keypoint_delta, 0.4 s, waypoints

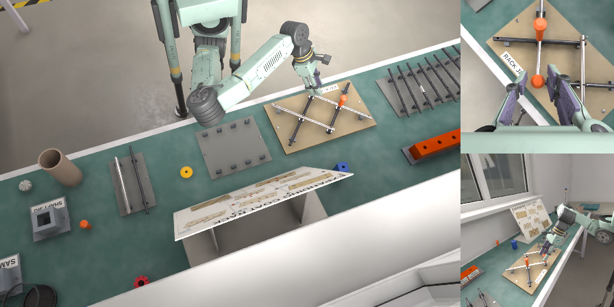R 333 1003 722, 49 85 -20, -39 0 -92, 37. Base. Camera 1094, 2 91 41, 100 -2 0

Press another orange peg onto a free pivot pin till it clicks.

R511456469504499494493498489 B500500500
